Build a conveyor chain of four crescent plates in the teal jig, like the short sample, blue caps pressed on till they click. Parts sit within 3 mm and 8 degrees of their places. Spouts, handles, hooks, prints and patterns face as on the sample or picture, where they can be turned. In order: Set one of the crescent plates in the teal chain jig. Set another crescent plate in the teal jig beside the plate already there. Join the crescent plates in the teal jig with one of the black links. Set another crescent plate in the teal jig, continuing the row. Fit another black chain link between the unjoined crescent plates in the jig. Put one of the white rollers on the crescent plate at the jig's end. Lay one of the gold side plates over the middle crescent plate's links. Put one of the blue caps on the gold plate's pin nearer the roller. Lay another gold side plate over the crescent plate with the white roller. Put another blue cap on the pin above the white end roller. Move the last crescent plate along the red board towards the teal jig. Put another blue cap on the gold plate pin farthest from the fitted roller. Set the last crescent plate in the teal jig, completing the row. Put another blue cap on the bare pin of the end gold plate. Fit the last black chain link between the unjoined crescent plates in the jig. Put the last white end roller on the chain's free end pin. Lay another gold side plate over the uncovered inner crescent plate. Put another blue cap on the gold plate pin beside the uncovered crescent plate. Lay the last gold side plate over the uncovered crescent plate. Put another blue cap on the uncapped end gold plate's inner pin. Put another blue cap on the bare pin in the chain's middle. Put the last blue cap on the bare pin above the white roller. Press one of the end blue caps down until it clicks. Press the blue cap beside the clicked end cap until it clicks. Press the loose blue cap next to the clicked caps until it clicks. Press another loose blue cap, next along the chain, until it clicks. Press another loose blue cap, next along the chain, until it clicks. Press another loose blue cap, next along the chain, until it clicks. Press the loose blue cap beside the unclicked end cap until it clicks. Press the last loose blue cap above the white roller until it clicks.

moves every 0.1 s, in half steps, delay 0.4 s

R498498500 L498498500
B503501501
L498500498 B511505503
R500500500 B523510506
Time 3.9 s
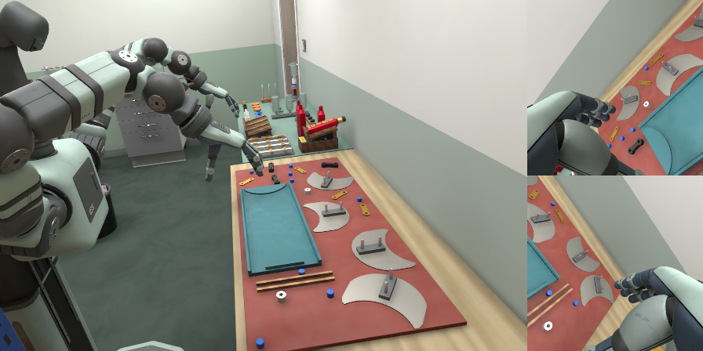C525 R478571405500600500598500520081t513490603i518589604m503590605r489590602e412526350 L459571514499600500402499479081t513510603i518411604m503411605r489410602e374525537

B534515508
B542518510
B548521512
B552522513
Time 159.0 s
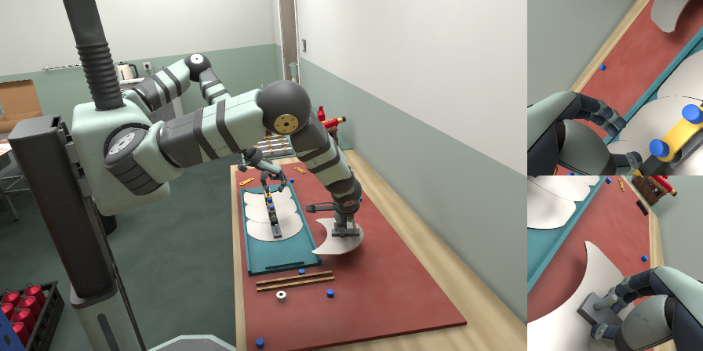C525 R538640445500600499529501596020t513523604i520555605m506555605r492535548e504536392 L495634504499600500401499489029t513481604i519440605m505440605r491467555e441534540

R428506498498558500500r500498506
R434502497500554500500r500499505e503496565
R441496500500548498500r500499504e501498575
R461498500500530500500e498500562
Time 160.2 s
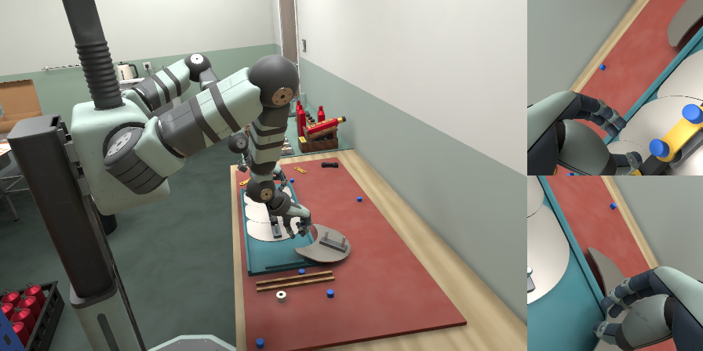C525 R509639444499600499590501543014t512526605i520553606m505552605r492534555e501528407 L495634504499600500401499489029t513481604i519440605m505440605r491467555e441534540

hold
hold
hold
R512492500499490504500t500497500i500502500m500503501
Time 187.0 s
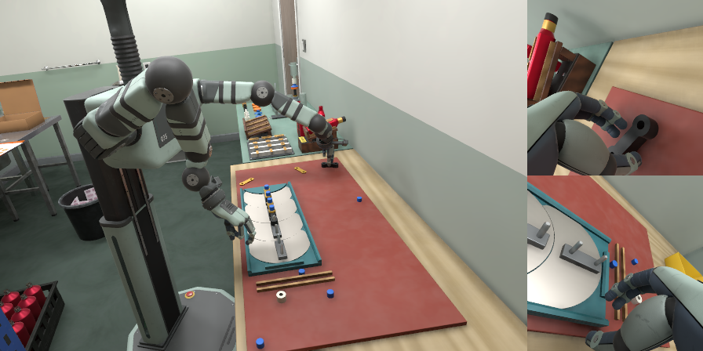C525 R470634438499600500591501457037t513515605i520564606m506564605r492534555e450525422 L555651584499600500474500404024t513480604i520443606m506443605r491466555e491564558

Lt501491497i499505498m499505498r500500499
Lt502484494i499507497m499507496r500500497
L496498501t502483494
L496494501t502483494i499508497m500508497
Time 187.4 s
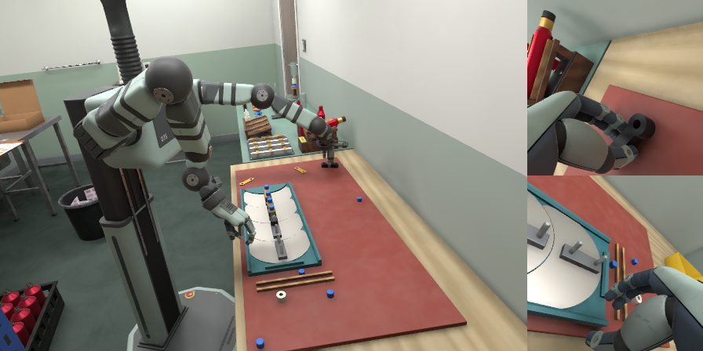C525 R470634438499600500591501457037t513515605i520564606m506564605r492534555e450525422 L555652584500600500474500403012t512474605i520449606m506449606r491466555e491567557

L496474501i498509497r500500498
L496452499r500500498
L496430499r500500498
L496420499
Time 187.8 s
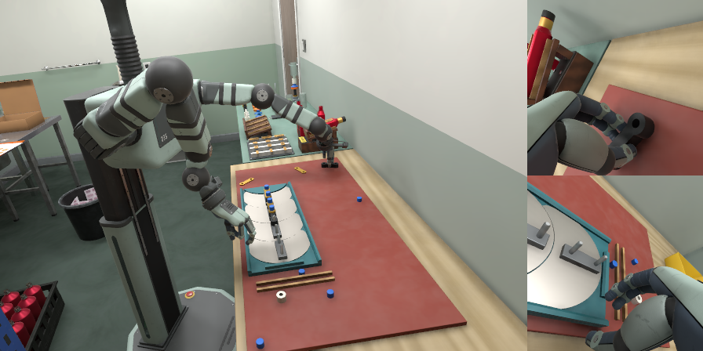C525 R470634438499600500591501457037t513515605i520564606m506564605r492534555e450525422 L555653584499600500474500403010t513472604i520450605m505450605r491466553e491567557

L496428501498500500500r500499498
L496450501
L496472499
Lr500499498
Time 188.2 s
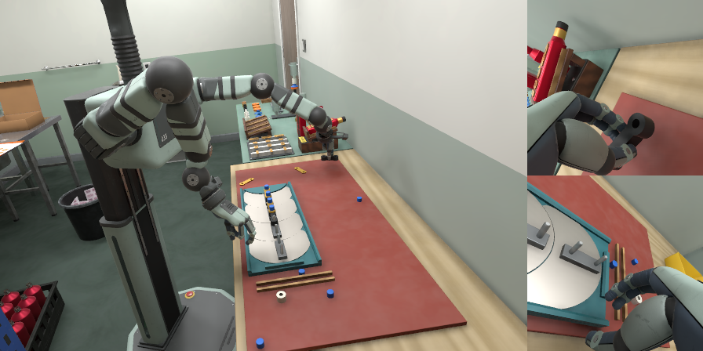C525 R470634438499600500591501457037t513515605i520564606m506564605r492534555e450525422 L555644584500600500474500404009t513472604i520450605m506450605r491466550e491558559

hold
hold
B501496501
L496498501 B504486505
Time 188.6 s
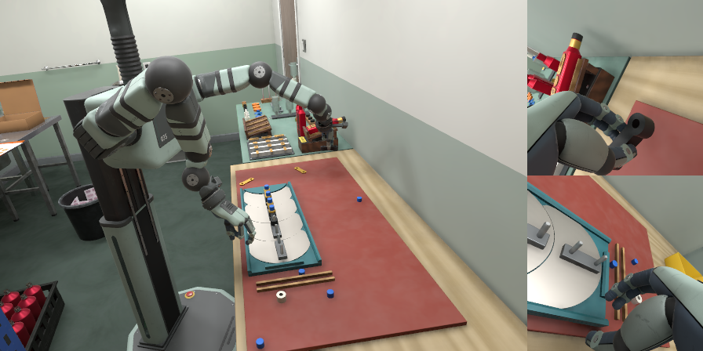C525 R470634438499600500591501458037t513515605i520564606m506564605r492534555e450525422 L554633584499600500474499404009t513472604i519450605m506450605r491465548e491549561

B509471510
B514458515
B516449518
B517445519
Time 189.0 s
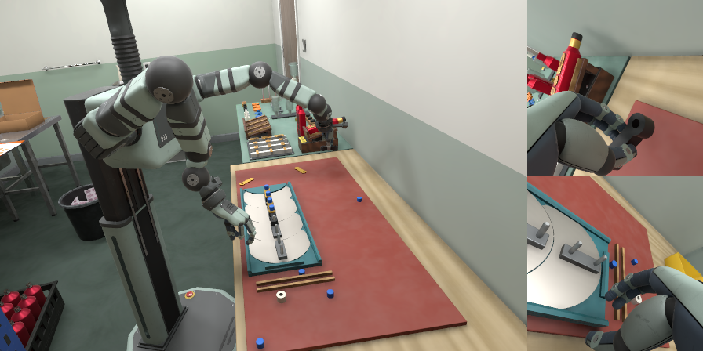C525 R470634438499600500591501458037t513515605i520564606m506564605r492534555e450525422 L554633584499600499474499404009t513472604i519450605m506450605r491464547e491548561

B517446518
L495500507500500500500 B515454516
B511465513
B507479508
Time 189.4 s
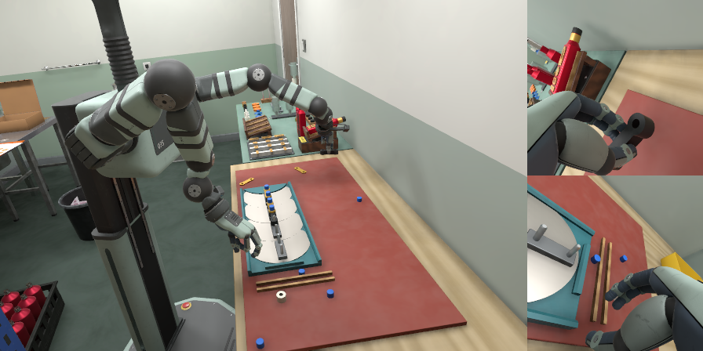C525 R474634424499600500592501461037t513515605i520564606m506564605r492534555e454525407 L553633574499600500478499403009t513472604i519450605m506450605r491464547e490549548

B503491504
B502489504
B505476508
B509460512
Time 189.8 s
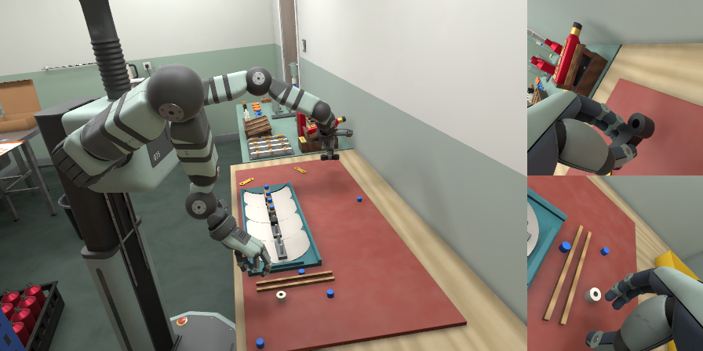C525 R480634405499600501594501466037t513515605i520564606m506564605r492534555e461525390 L551633559499600500483500402009t513472604i519450605m506450605r491464547e489549532

B511449515
B512443517
B513444517
B512449516
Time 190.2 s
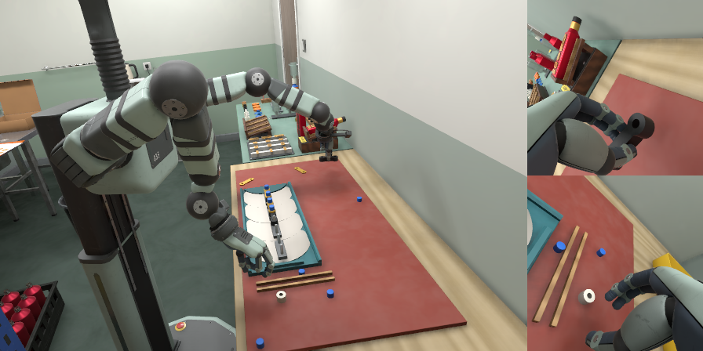C525 R481633404499600499595500468037t513515605i520564606m506564605r492534555e463525385 L550634559499600499484499401009t513472604i519450605m506450605r491464547e489549527

B509460513
B505474509
hold
hold
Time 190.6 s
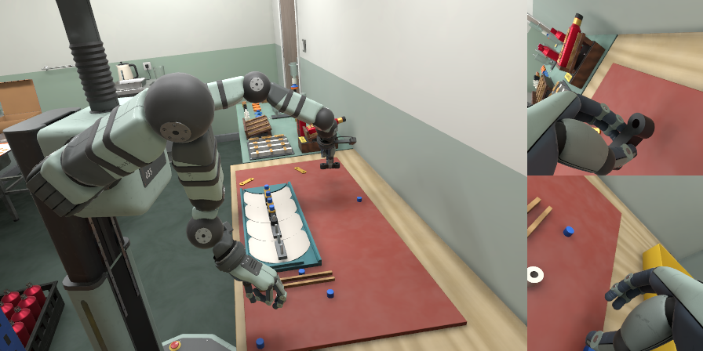C525 R487634382499600501596501472037t513515605i520564606m506564605r492534555e469525364 L548632539499600500489500401009t513472604i519450605m506450605r491464547e488549508

hold
Lt501484494i499508497r500499500
hold
hold
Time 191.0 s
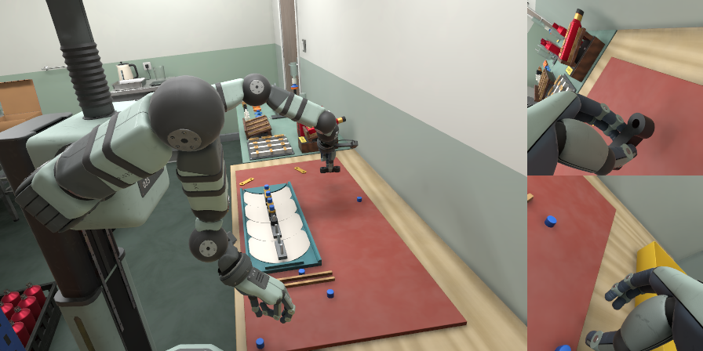C525 R490634372499600501597501475037t513515605i520564606m506564605r492534555e473525355 L546633532499600500491500400009t513472604i519450605m506450605r491464547e488549498

hold
hold
hold
hold
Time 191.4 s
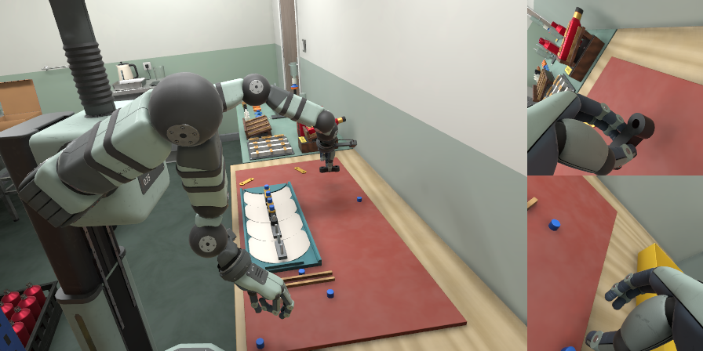C525 R490634374499600500597501474037t513515605i520564606m506564605r492534555e473525355 L546633533499600500491499400009t513472604i520450605m506450605r491464547e488549499

hold
R501498516500484500500t500497500i500502500m500502500 L489480486500510500500
R505498536500466500500 L478464470500522500500
R506508552500452500500 L460468443500534498500
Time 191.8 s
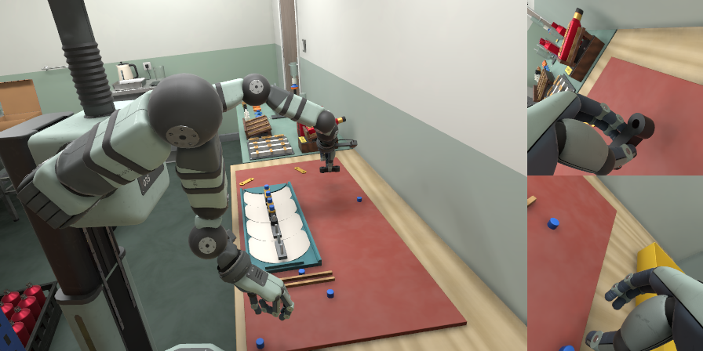C525 R490634374499600500597501474037t513515605i520564606m506564605r492534555e473525355 L546633533499600500491500400009t512472604i520450605m506450605r491463547e488549499

R506522560500446500500 L443486418502542498500
R509530564502442500500 L436498403502546500500
R510532561502442500500 L436504403500546500500
R510534561502442500500 L435508401500548500500
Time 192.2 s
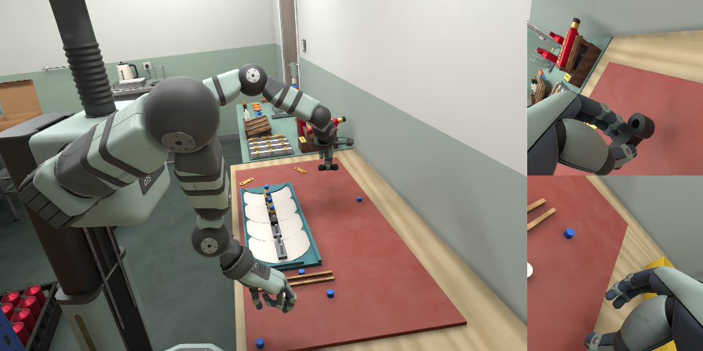C525 R491634379499600500600501490041t513513605i520566606m506566605r492534555e472525352 L544629529499600500481500402009t512472604i520450605m506450605r491463547e486542501

R510534561500444498500e513550493 L434508403500548500500
R506530552500454498500 L434508405500548502500
R503526536502468500500 L434506405500548502500
R500516518502482500500 L434508405502546500500
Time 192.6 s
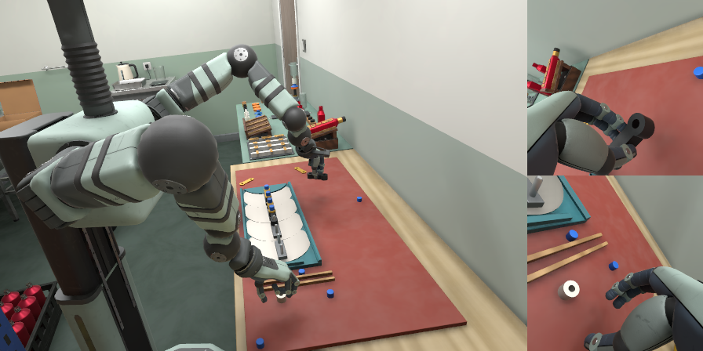C525 R493641392499600500595501531042t513512605i520566606m506566605r492534555e471534342 L531628509501600501449501414009t512472604i520450605m506450605r491463547e481529504

L436506405502546500500e511500451
L436506403502548500500e512504447
L434506405500546502500
L437508409500546502500
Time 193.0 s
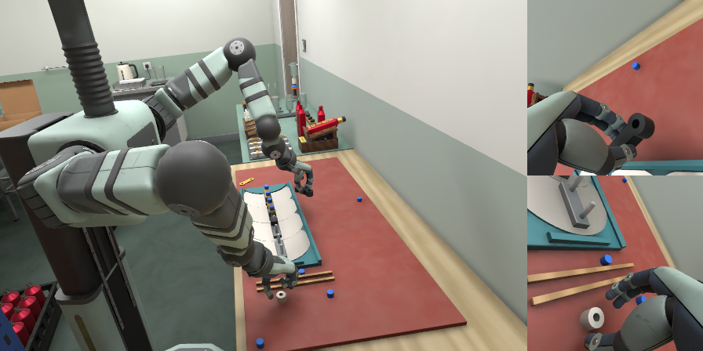C525 R495647401500600500582501557042t513512605i520566606m506566605r492534555e474542343 L517630489501600501422501437009t512472604i520450605m506450605r491463547e480524499

L442506416502542500500
L454504432502532500500i499507498m499509496
L466504454500522500500
L481502477
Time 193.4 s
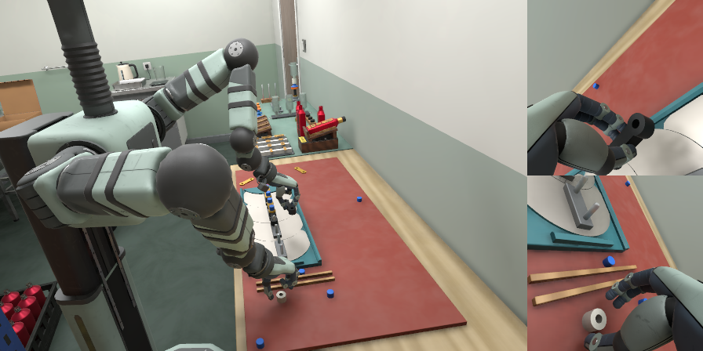C525 R495647401500600500581500559042t513512605i520566606m506566605r492534555e474543343 L504632469501600502405502467009t512472604i520450605m506450605r491463547e482524486

L493500495500504500500
hold
hold
hold
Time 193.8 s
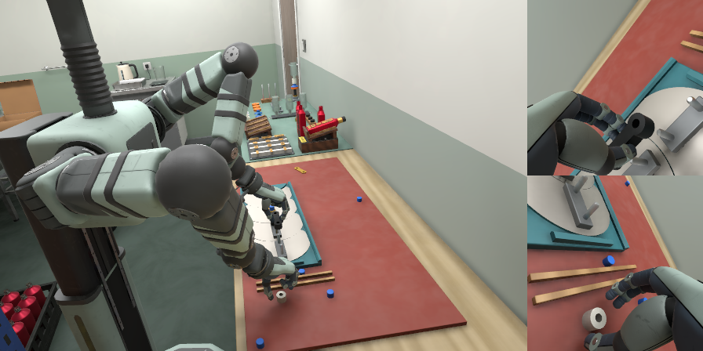C525 R495647401500600500581500558042t513512605i520566606m506566605r492534555e474543343 L495633456502600503401502489009t513472604i520450606m505450605r491463547e482525472

L498498500
hold
L500500500
hold
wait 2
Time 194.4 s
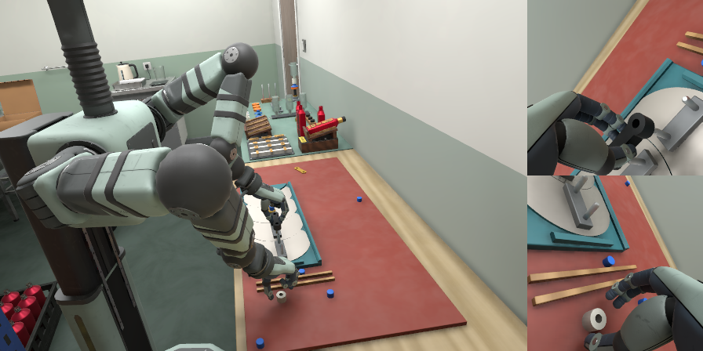C525 R495647401500600500581500558042t513512605i520566606m506566605r492534555e474543343 L495633456502600503401502489009t513472604i520450606m505450605r491463547e482525471

L496508503
L496518503498500498500
L496520501
L498516500
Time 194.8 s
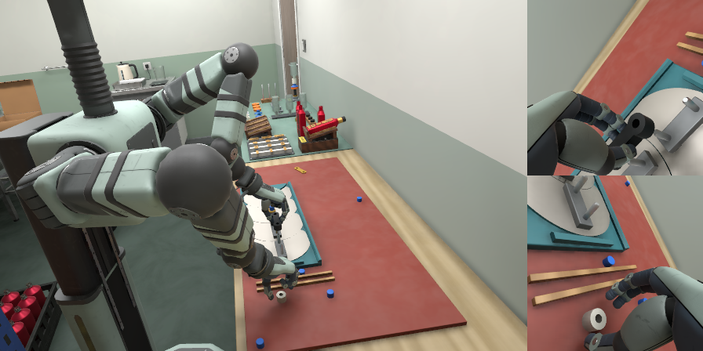C525 R495647401500600500581500558042t513512605i520566606m506566605r492534555e474543343 L496633456502600503401502489009t513472604i520450606m505450605r491463547e482526471

L498508500
hold
hold
L498504500
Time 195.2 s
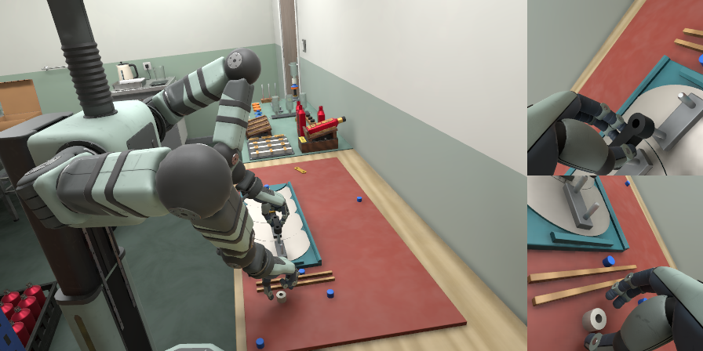C525 R495647401500600500581500558042t513512605i520566606m506566605r492534555e474543343 L495636456502600502401502489009t513472604i520450606m505450605r491463547e483529471

L498512500500502498500
L498524500
L498532500
L498532500
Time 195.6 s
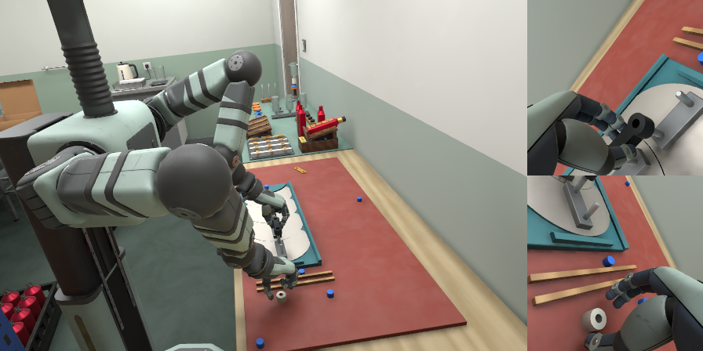C525 R495647401500600500581500558042t513512605i520566606m506566605r492534555e474543343 L495637456502600502401502489009t513472604i520450606m505450605r491463547e484530470

L498526500e512528510
L498514500e509518513
Le504506507
hold
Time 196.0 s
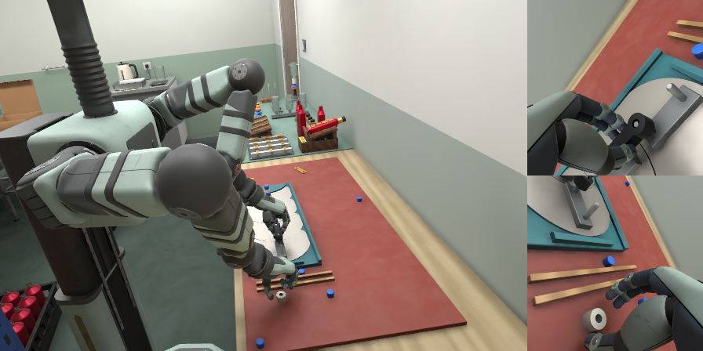C525 R495647401500600500581500558042t513512605i520566606m506566605r492534555e474543343 L495643456503600502401503490009t513472604i520450606m505450605r491463547e485535469

hold
R498498500500516500500 Lt501488496i499506498m499506497
R498498500500530500500 Lt500496499i500502499m500502499
R498500502498536500500 Lt500501500i500499500m500499500
R498500502498532500500
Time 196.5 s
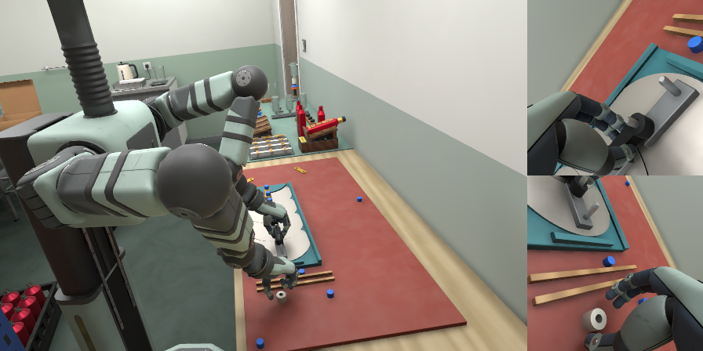C525 R495647401500600500581500558042t513512605i520566606m506566605r492534555e474543343 L496645456503600502401503490009t513472604i520450606m505450605r491463547e487539469

R498498502500518500500 Li500499500m500499500
Lt500501500i500499500m500499500
R498498498500502500500 L498496498t500503500i500497500m500497500
L498492498t500507500i500493500m500493500r500501502
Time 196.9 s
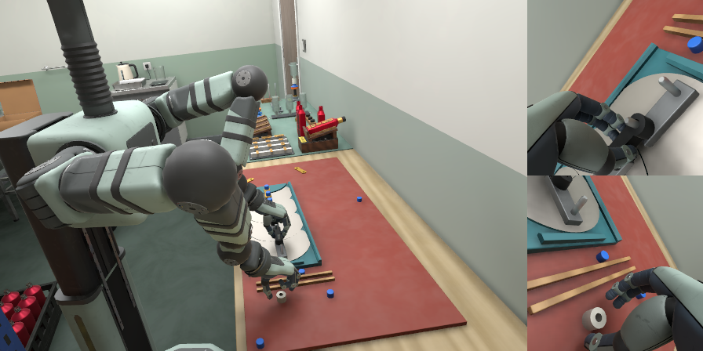C525 R495647401500600500589500547042t513512605i520566606m506566605r492534555e476543347 L496645456503600502401503490011t512473604i520450605m505450605r491463547e487539469

L496474501r500502505
R498500502 L495456507500502500500t500503500r500502505
L495438527500508500500r500501505
L493434548500514502500r500501504
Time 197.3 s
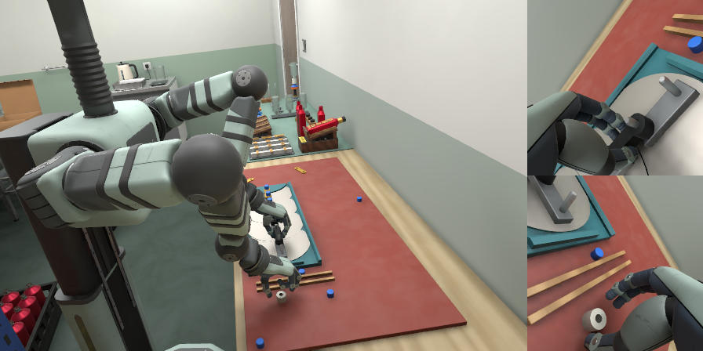C525 R495647401499600500593501536042t513512605i520566606m506566605r492534555e477543349 L496645456503600502401503490014t512475604i520448606m505448605r491463547e487539469

R498498502 L489454567498518502500
L486480580498520502500e461474671
L486496584500518500500e444494678
L488498582500518500500e417512684
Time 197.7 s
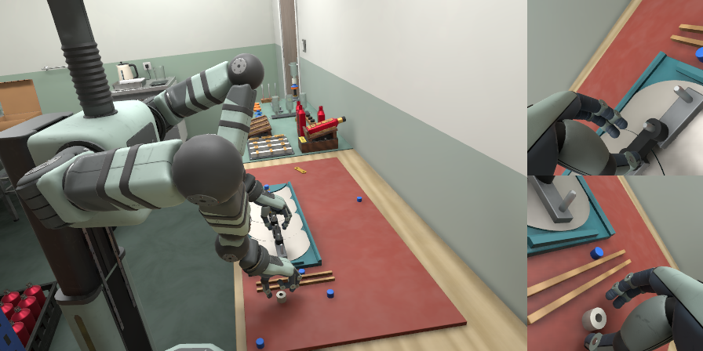C525 R495647401499600500593501536042t513512605i520566606m506566605r492534555e477543350 L495639456503600502400503492026t512480604i520441606m505441605r491466552e484530474

L487500578500518500500e395526676
L488500582500520500500e371536659
L485500589502522500500
L481502587500522502500
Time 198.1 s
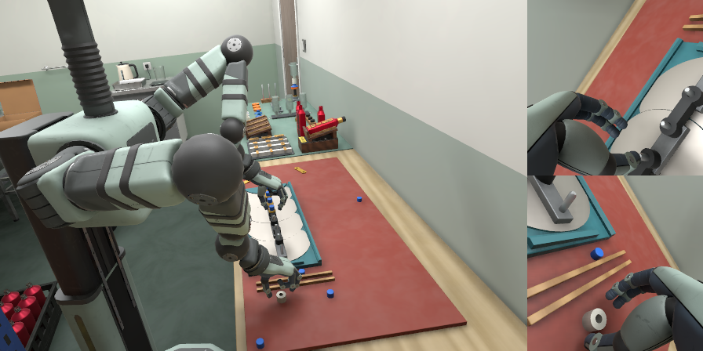C525 R495647401499600500593501536042t513512605i520566606m506566605r492534555e477543350 L494631471502600501400502504026t512480604i520441606m505441606r491466555e476523507

L473504581500522502500e404496540
L471502581500520500500e454454495
L465502591502520500500e487438474
L460502596502522502500e508448468
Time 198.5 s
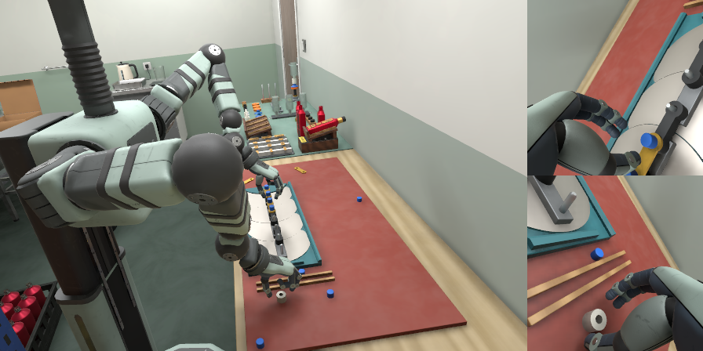C525 R495647401499600500593501536042t513512605i520566606m506566605r492534555e477543350 L492631489501600501401501517026t512480604i520441606m505441606r491466555e450530542

L457502598500524502500e523464471
L454502597500522502500e534484477
L457504590500520500500e540504486
L462504577500518500500e526516499
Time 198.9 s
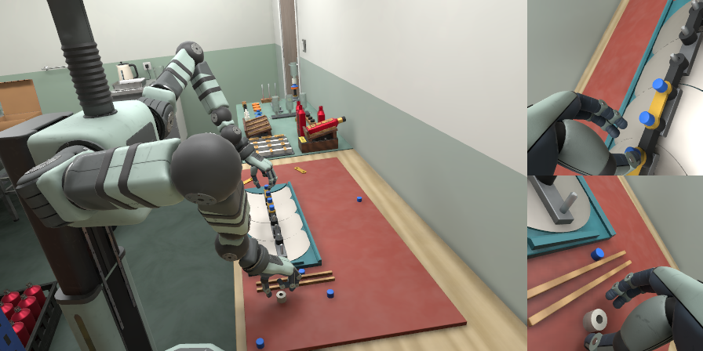C525 R495647401499600500593501536042t513512605i520566606m506566605r492534555e477543349 L486632510501600500406501534026t512480604i520441606m505441606r491466555e436524544

L473508556500514502500
L482510534500508500500
L489506515
L494500501500500500500
